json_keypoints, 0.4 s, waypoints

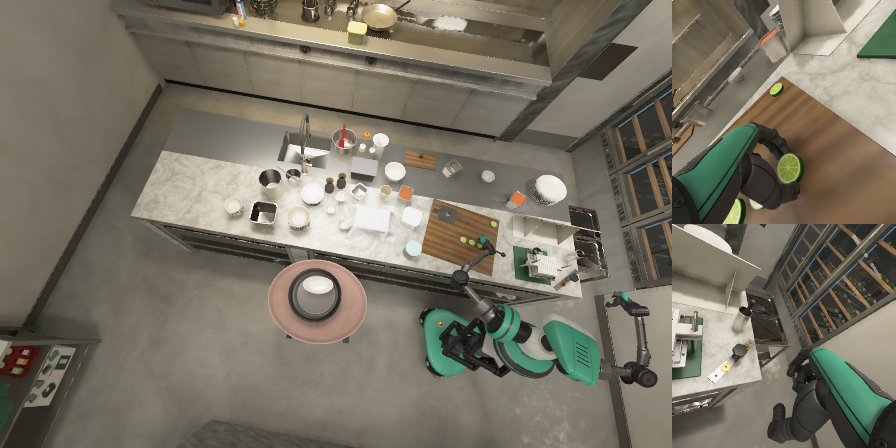R 456 -363 319, -1 0 -100, 92 -39 -1, 26, tips 16 18 107, 16 76 107, 6 43 75, -10 40 66, -21 39 59. L 581 300 25, 0 1 -100, -100 -1 0, 40, tips 15 -18 124, 24 -74 125, 6 -73 126, -10 -40 60, -21 -40 54. Base. Camera -496 1036 1925, 35 13 -93, 46 -88 5
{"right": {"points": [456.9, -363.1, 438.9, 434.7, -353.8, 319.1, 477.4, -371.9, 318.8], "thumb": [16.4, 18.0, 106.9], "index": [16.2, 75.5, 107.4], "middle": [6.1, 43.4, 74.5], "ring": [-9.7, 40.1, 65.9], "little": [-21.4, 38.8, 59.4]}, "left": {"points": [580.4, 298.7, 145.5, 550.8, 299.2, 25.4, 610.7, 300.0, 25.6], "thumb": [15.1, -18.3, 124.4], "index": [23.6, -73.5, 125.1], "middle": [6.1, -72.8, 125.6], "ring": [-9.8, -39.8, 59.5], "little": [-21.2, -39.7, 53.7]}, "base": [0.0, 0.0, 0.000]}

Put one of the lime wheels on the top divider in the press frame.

{"right": {"points": [456.9, -363.0, 439.0, 434.7, -353.8, 319.1, 477.4, -371.9, 318.8], "thumb": [16.4, 17.9, 106.9], "index": [15.9, 75.5, 107.3], "middle": [6.1, 43.4, 74.2], "ring": [-9.7, 40.1, 66.0], "little": [-21.2, 38.8, 59.5]}, "left": {"points": [580.4, 293.8, 192.5, 558.1, 294.6, 72.4, 603.3, 294.9, 72.5], "thumb": [15.4, -28.5, 123.1], "index": [23.2, -69.1, 124.4], "middle": [6.1, -67.6, 124.4], "ring": [-9.8, -40.9, 57.2], "little": [-21.3, -40.8, 51.4]}}
